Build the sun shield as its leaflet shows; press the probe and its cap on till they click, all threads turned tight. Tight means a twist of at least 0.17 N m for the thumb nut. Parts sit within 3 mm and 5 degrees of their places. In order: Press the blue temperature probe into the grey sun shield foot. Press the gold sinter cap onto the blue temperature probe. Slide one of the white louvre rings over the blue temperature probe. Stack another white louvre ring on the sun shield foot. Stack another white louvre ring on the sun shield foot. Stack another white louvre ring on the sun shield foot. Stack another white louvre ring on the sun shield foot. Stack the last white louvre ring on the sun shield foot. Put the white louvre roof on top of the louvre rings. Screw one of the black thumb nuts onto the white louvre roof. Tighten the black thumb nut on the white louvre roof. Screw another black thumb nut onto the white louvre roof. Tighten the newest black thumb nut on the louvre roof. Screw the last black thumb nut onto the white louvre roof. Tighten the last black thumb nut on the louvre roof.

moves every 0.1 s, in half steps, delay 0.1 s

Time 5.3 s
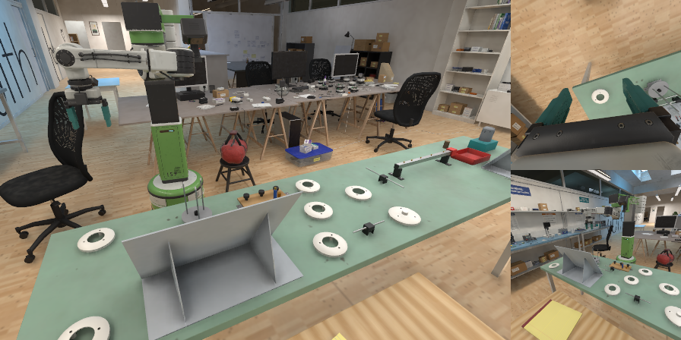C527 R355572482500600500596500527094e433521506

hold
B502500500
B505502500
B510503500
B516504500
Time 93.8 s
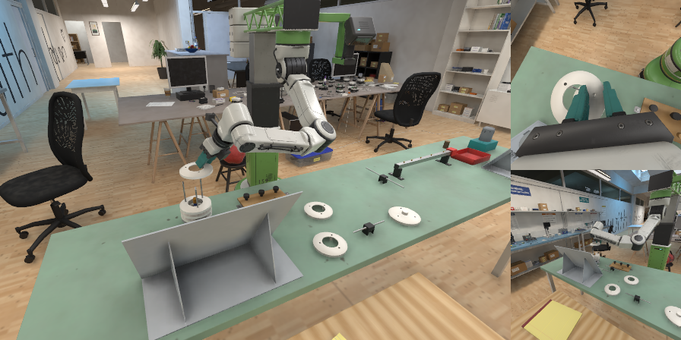C527 R452600458445576534558506581029e553579476

R500526496
hold
hold
hold
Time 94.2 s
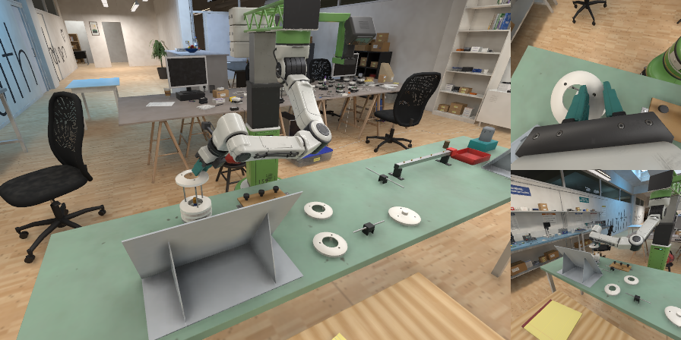C527 R451605458445576534559507581029e553580477

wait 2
R502500498
hold
R502498500
hold
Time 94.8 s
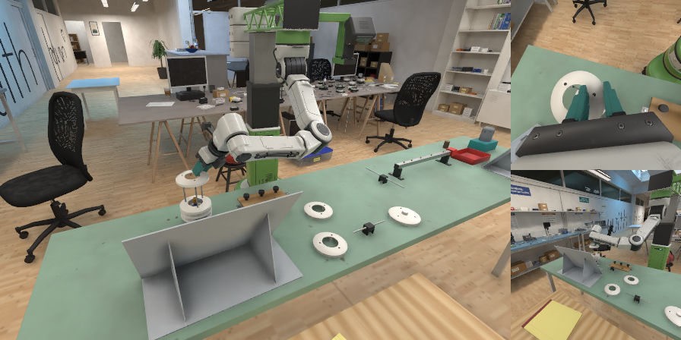C527 R451605457445576534559507581029e553580477

hold
R498508500
R496518502
R498528502
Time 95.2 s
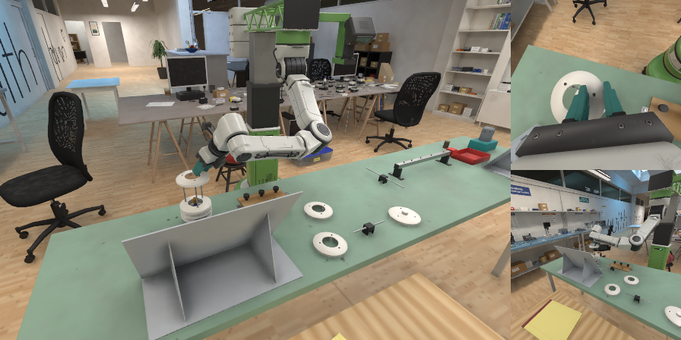C527 R451606457445576534559507581029e553581478

R500534500500500502500
R500544500
R500556500
R500562500e498520514
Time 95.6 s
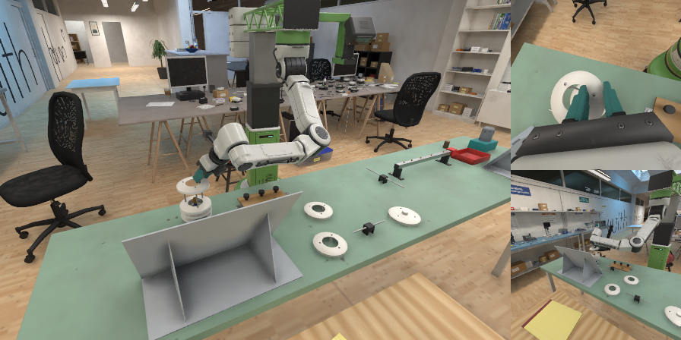C527 R451614458444576534559507581029e553586481

R500558500e497516510
R500544500
R500530500
R500516500
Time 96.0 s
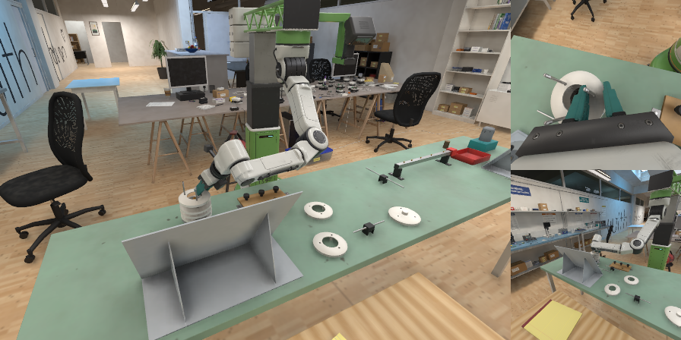C527 R451626457444576534559507581029e552589483

hold
hold
R500500500500500498510
R500500500500500498506
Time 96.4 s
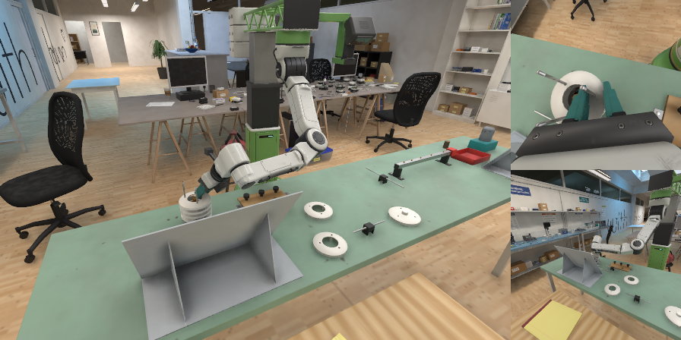C527 R451627457444576534559507581029e552589483

R500500500500500500500
hold
hold
hold
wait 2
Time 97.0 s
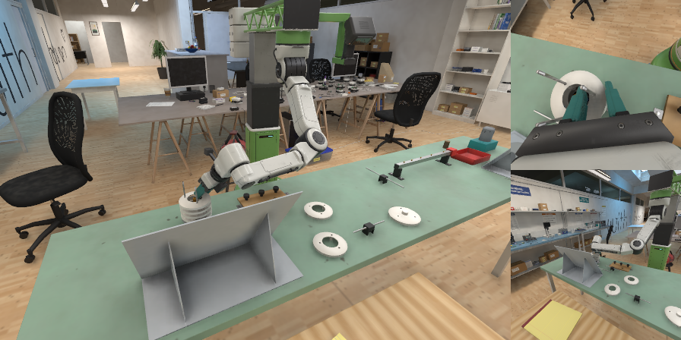C527 R451627457444576534559507581035e552590483

R504482500
R511464495
R530444482
R545432473
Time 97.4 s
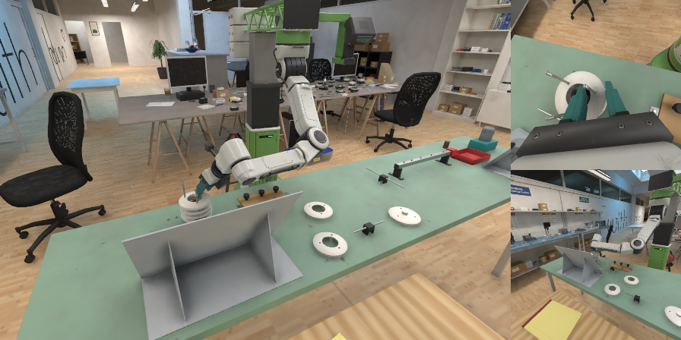C527 R454620456444576534559507581035e554587482

R554422466
R561424467500502500507e538458482
R574436475
R585456486500504500500
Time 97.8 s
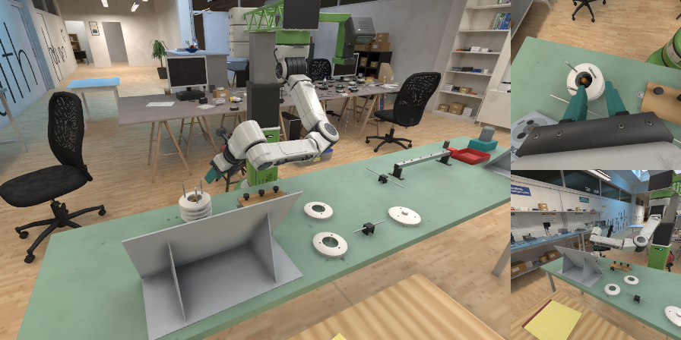C527 R468605449444576534559507580035e563580479

R593490503500506500500
R597518519500508500500
R598532529500510500500e564526551
R598534529500510500500e562522551
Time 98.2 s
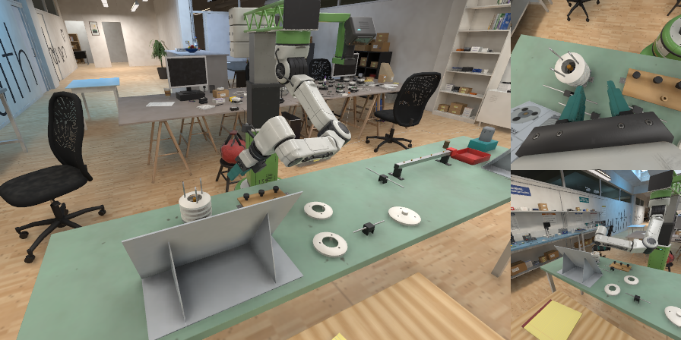C527 R488606452446576536563508577042e576583487

R598534527500510500500e556520554
R598536527498510500500e553520556
R598536529498510500500e549518557
R598534529500510500500e556502552
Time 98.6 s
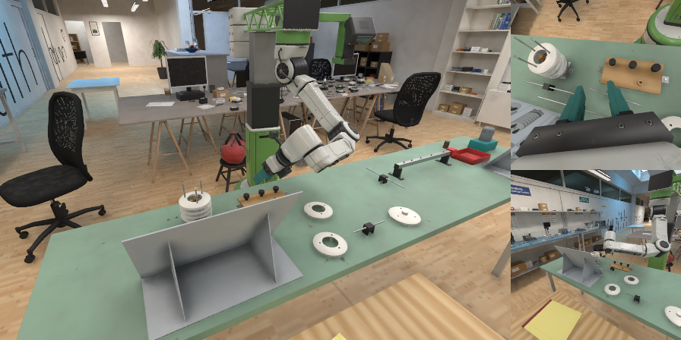C527 R510614457448576539568510573042e588588499

R598534527500510500500e560488550
R598534527500510500500e562478547
R598534527500510500500e558476546
R600534527500510500500e550480547
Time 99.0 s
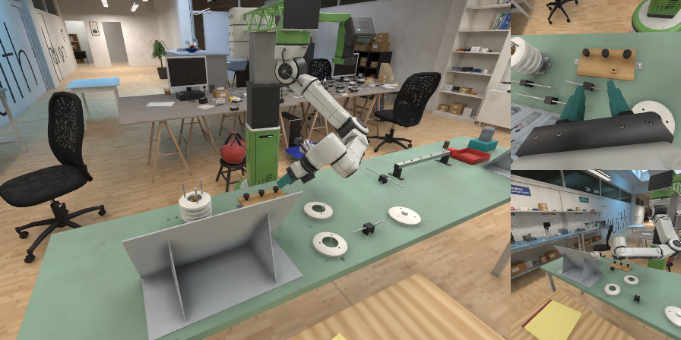C527 R531621463450576542573511568042e601584510

R600534527500508500500e549472545
R598534529498508500500e543474543
R598532527498510500500e537478544
R596534527500510500500e534470532
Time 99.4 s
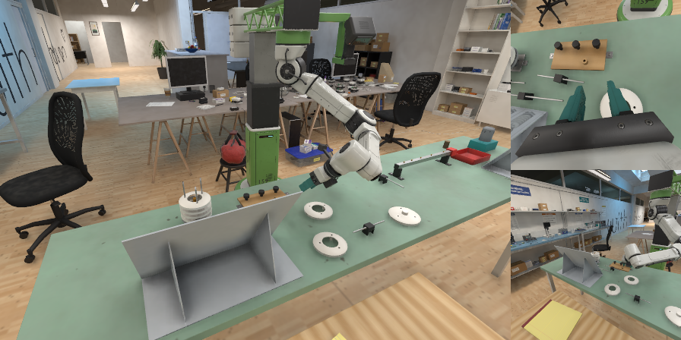C527 R553629469452576544577512562042e611579520

R585542524500508500500e527476525
R571550520498506500500e514492520
R544548511
R519538504500502498500
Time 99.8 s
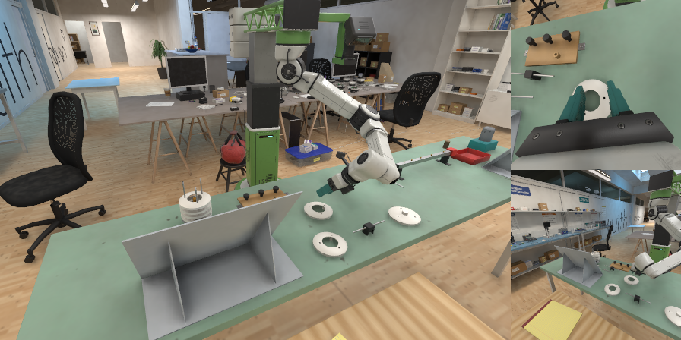C527 R568638473454576546580513559042e614577525

R504522502
R500508500
hold
hold
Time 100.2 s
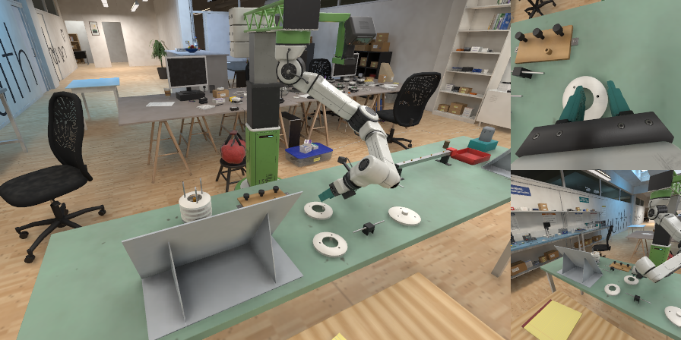C527 R569642473455576546580512558042e614578524

hold
hold
R498498500
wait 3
R500512500
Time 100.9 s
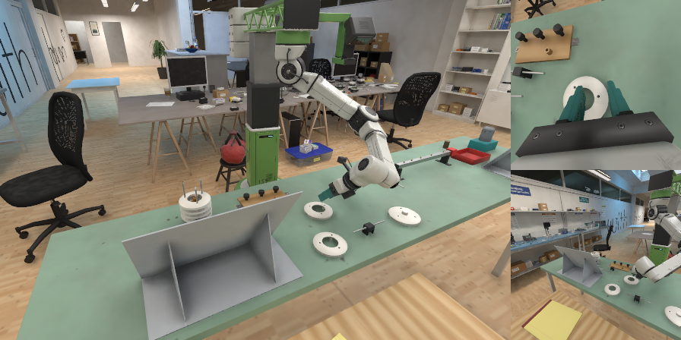C527 R568641473455576546580512558042e614578524

R500522502
R498528502
R500528500
R500526500
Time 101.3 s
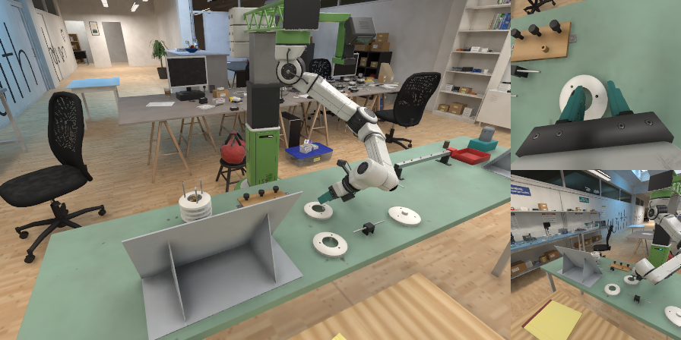C527 R568646473455576547580512558042e612580524

R500522500
R500514500
hold
R500500500
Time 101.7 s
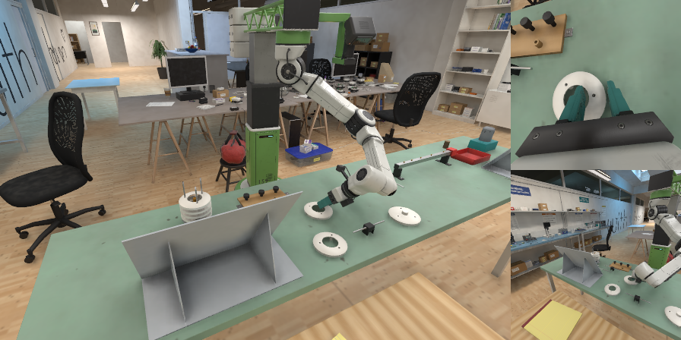C527 R568650473455576547580512558042e611582523

R500500500500500500460
R500500500500500500460
R500500500500500500460
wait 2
R498498500500500500465
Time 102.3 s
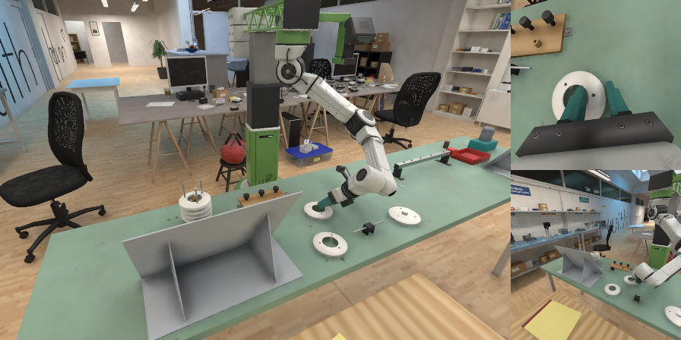C527 R569650473455576547580512558031e611582523

hold
R500500500
hold
hold
R500480500
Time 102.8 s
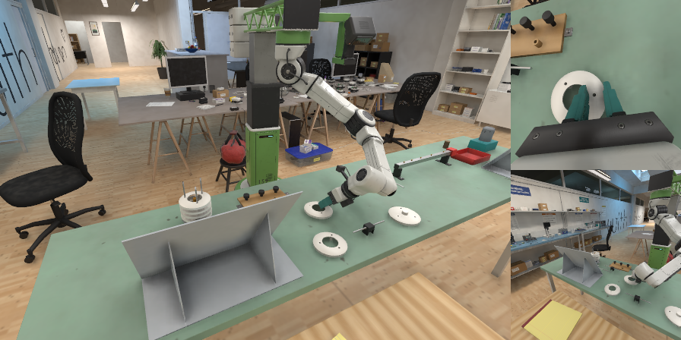C527 R568650473455576547580512558029e611582523

R498456500
R490428499e521470504
R478412499500498500500e520468500
R453414493502496500500e511476493
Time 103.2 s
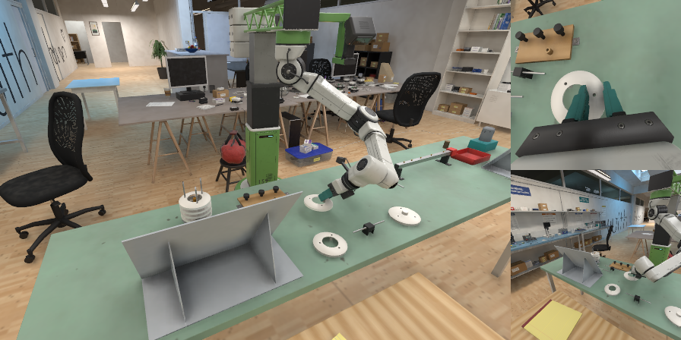C527 R566636473455577546580512559029e614577524

R424426490502494502500e498490480
R408438488502494502500e489498471
R404442487500492500500e484500466
R404446487500492500500e482500462
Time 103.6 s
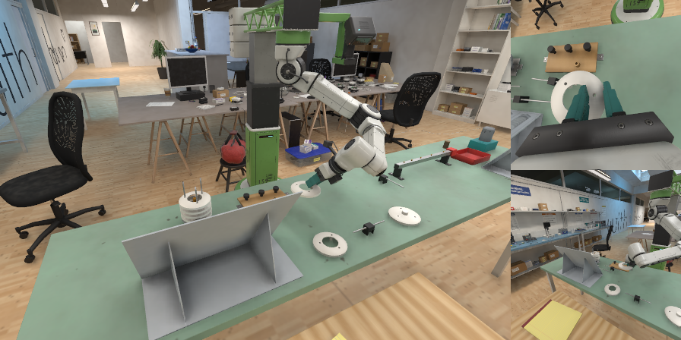C527 R548622470453576544577511563029e613575518

R404446487502492500500e477498456
R404444487502492500500e474494451
R404444487500492500500e472492449
R404444487500492502500e470490445
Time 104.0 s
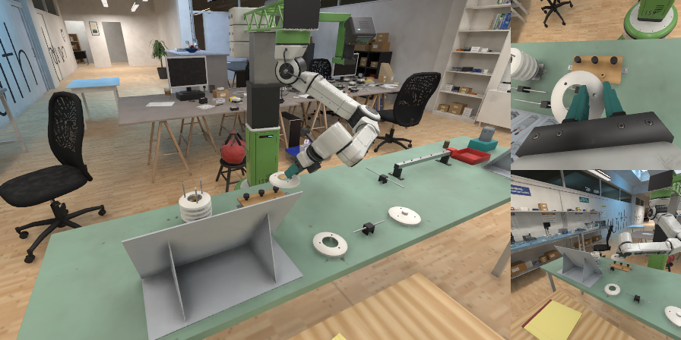C527 R527610468451576542573510567029e607573507

R404444487500492502500e465486442
R404444487500492500500e461482440
R404444487500490500500e455478439
R404446487500490500500e451476439
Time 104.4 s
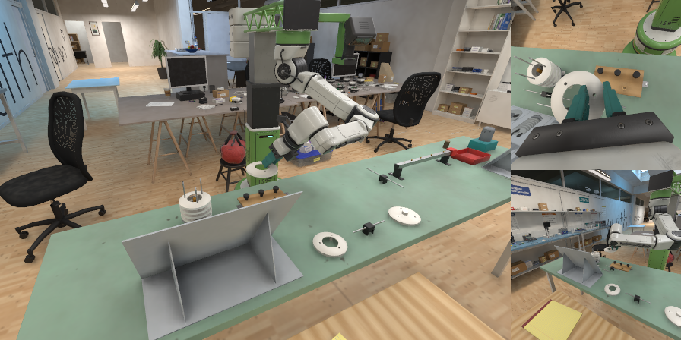C527 R506598465449576539569509572029e598569494

R404450487500492500500e447474440
R400458485502492500500e441476440
R396468486502492502500e433480443
R392484486500490502500e428486450
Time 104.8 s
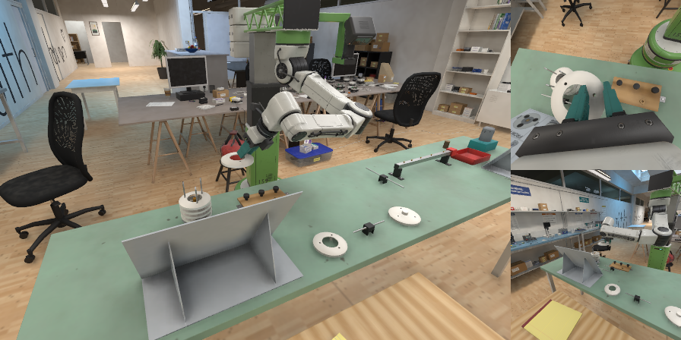C527 R484589462447576537565508576029e585564481

R392502484500490500500e425494456
R395524484500490500500e421504465
R402542485500492500500e427512474
R414550488500492500500
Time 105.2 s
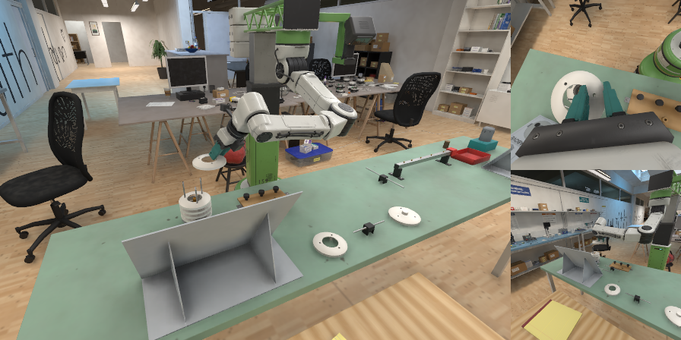C527 R461593459445576535560507580029e567564472

R428552490
R457550493498496500500
R483544496
R500526498
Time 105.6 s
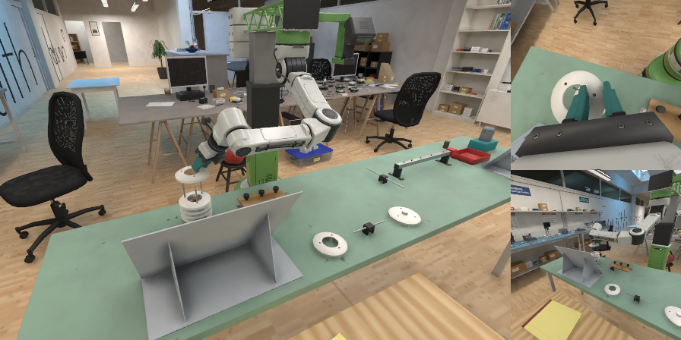C527 R451603458444576533557507582029e559568472

hold
hold
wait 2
R500510500
R500520500
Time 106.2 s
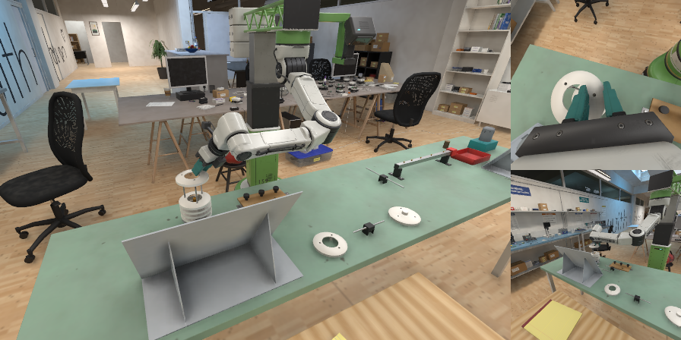C527 R451605458444576532557508582029e559569472

R500532500
R500540500e499516508
R500552500e497522510
R500560500e495528513
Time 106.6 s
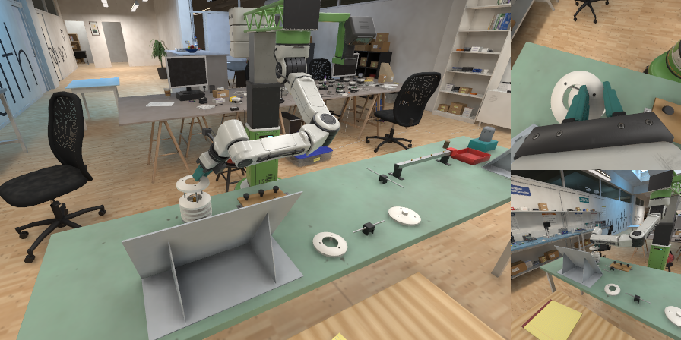C527 R451612458444576533557507582029e558573474

R500552500e495526513
R500536500e497516508
R500516500
R500504500
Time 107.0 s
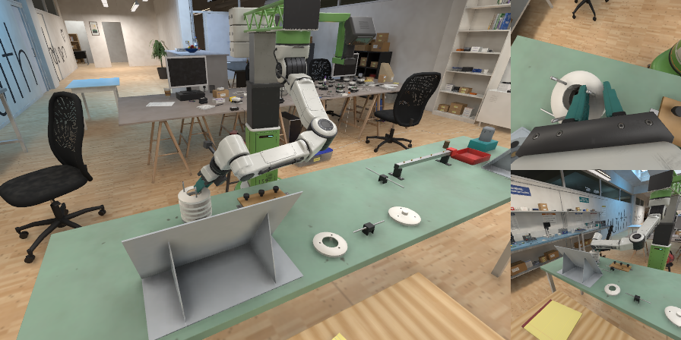C527 R451622458444576532557507582029e557577476

hold
hold
R500500500500500500510
R500500500500500500506
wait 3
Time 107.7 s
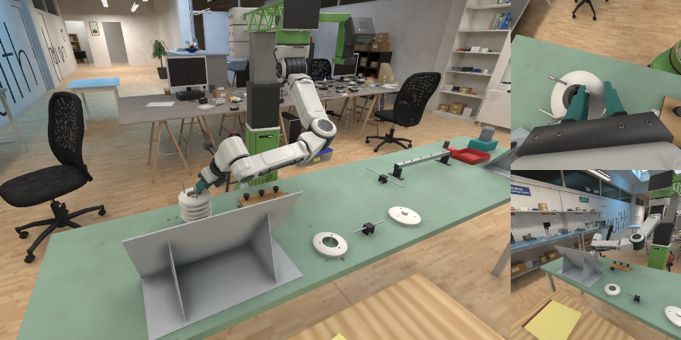C527 R451623457444576532557507582039e557577476

hold
hold
hold
R506480499
R513460494
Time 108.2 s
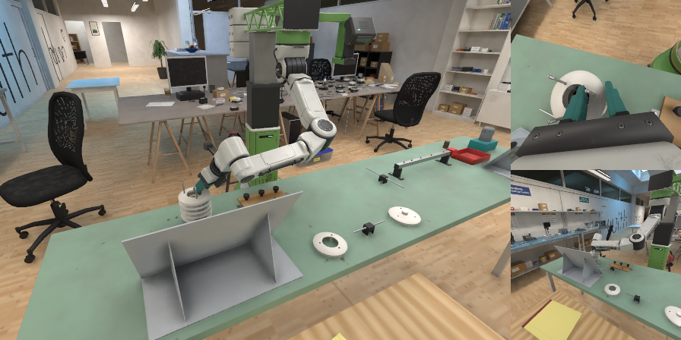C527 R451622458444576532557507582035e558577476

R532440482
R549428472
R560418465e541456491
R564420464502500500507e543452493
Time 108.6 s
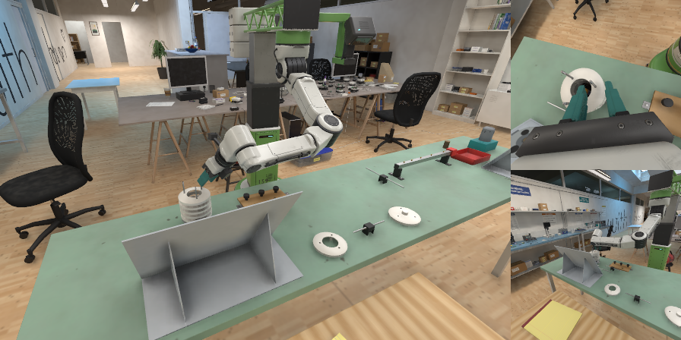C527 R459608453444576532557508582035e565570474

R579442467500498500500e553468506
R591472469500496500500e561488519
R600506475500496500500e564506533
R600530479500494500500e563518541
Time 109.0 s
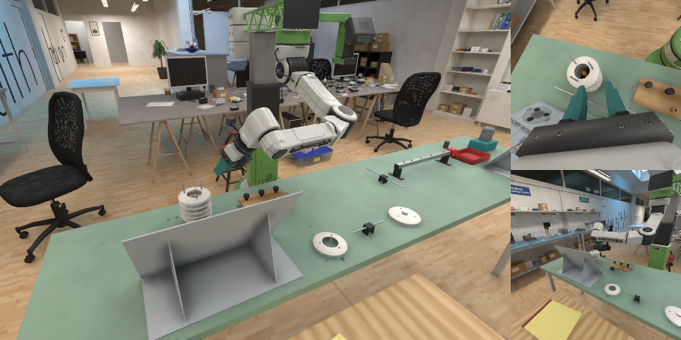C527 R477599445443576531555508583035e578566478

R601540482498494500500e560522546
R601542482498494500500e556522548
R601542482498494500500e549518545
R602544480500494500500e543516543
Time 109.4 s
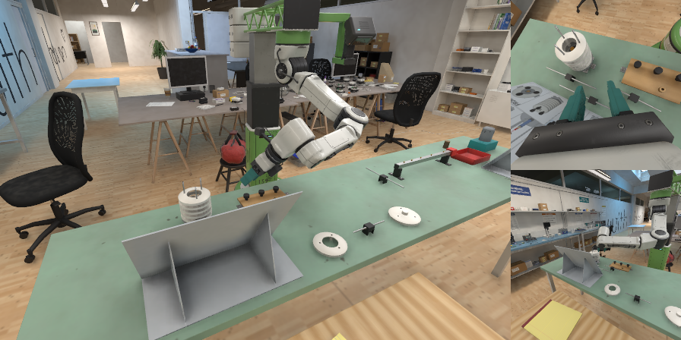C527 R499607441441576527551509585042e590571488

R602542480500494500500e539514542
R601542482498492500500e535512538
R601542482498492500500
R603542482498494500500
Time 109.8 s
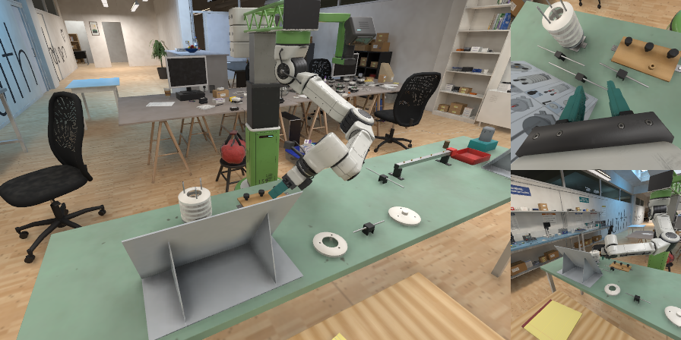C527 R521617437439576523546510588042e598574497

R600542481500494500500
R600540481500492498500
R600542481498492498500e516496516
R601542482498494500500
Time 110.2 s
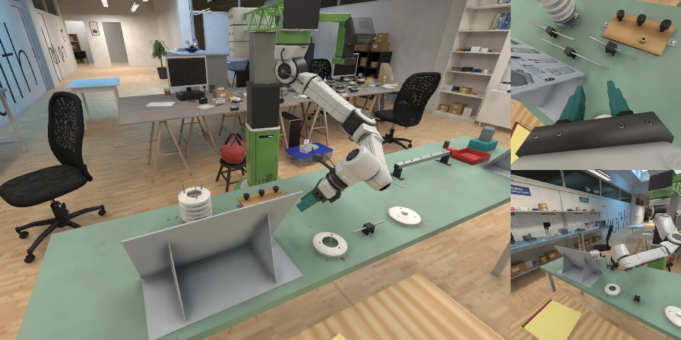C527 R544626432438576519542511590042e601575501

R591548484498494500500
R577556485
R547554491500498498500
R518544496500498498500
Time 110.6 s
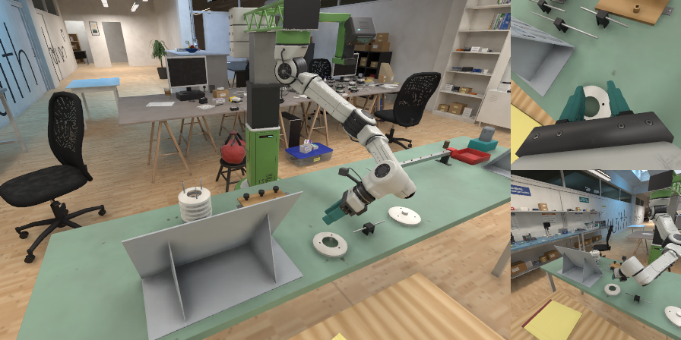C527 R562637429437576517538512592042e599576500

R502524500
R500508500
hold
hold
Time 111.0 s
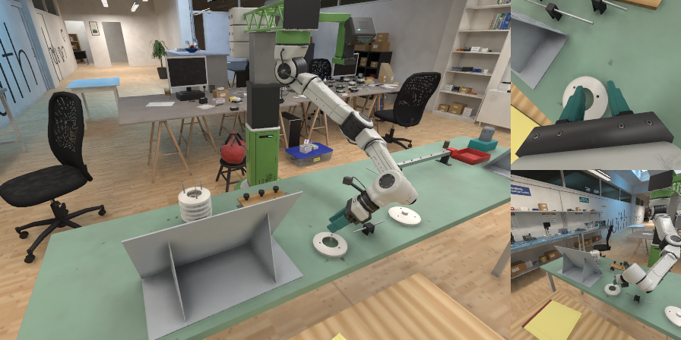C527 R563642429437576516538512592042e598578500

R500510500
R500522500
R498528500
R498528500
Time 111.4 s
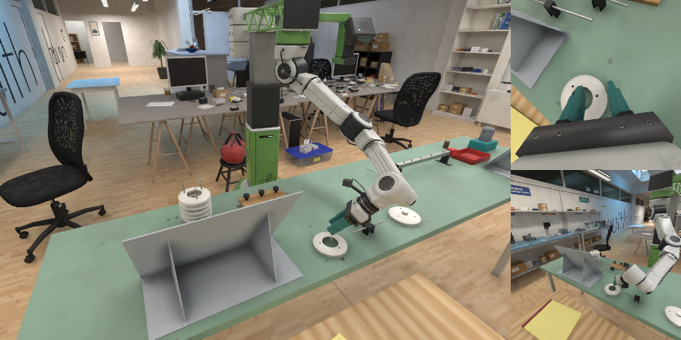C527 R563645429437576516538512592042e596579499

R500526500
R500524500
R500514500
hold
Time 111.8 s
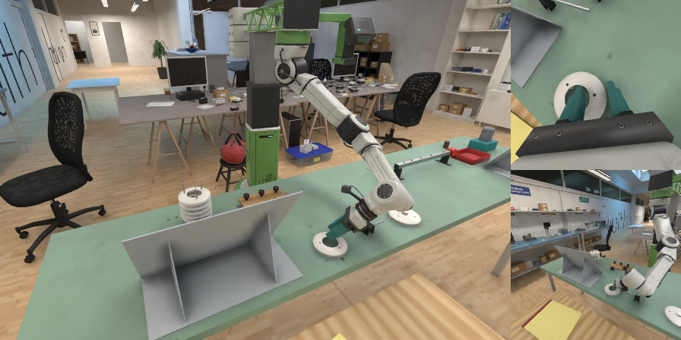C527 R563650429437576516538512592042e594581498

hold
R500500500500500500460
R500500500500500500460
R500500500500500500460
R500498500500500500462
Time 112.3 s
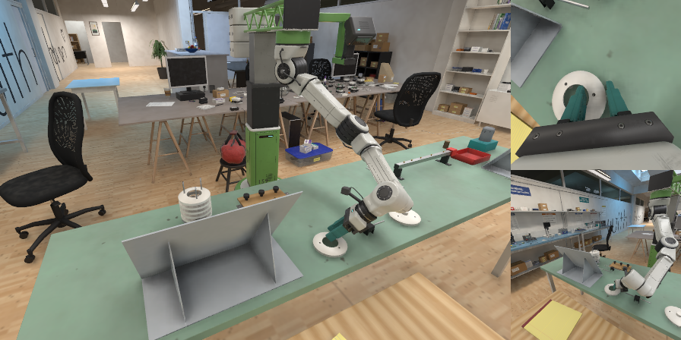C527 R563650429437576516538512592031e593581498

hold
hold
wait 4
R498482500
R498460502e525484511
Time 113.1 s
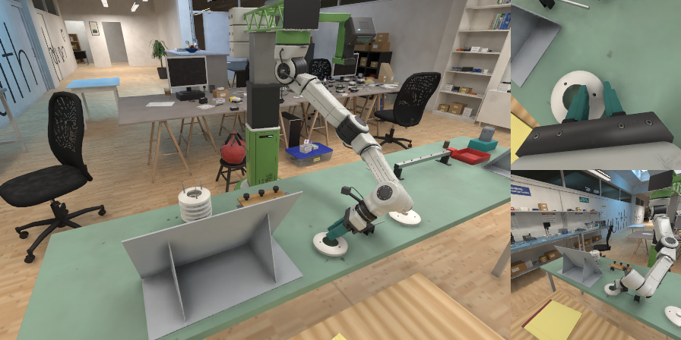C527 R563650429437576516538512592029e594580498

R494432505e536474518
R485416508e538474520
R462416516500502500500
R439428529502504500500
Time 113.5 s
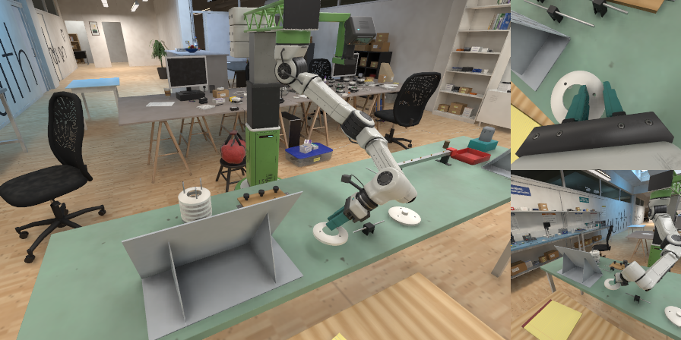C527 R561635430437576516538512592029e602575503

R424436537502506502500
R420444539502506502500
R418448540500506502500e507496507
R416448538500506502500
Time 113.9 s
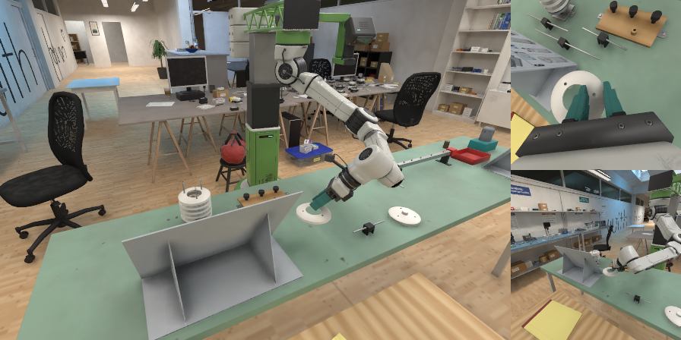C527 R544622438438576519541511590029e605575506

R416446538502504500500
R416446540502504500500
R418446540502506500500
R418448540502506502500e489488475
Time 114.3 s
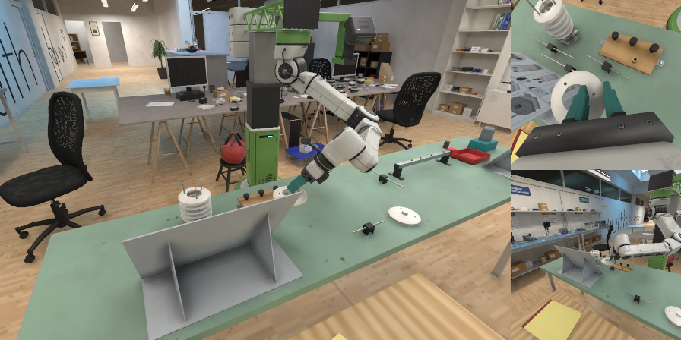C527 R526610447439577521545510589029e604573503

R416448540502506502500e487484471
R418448540e482484468
R418446538500504500500
R416448538500506500500
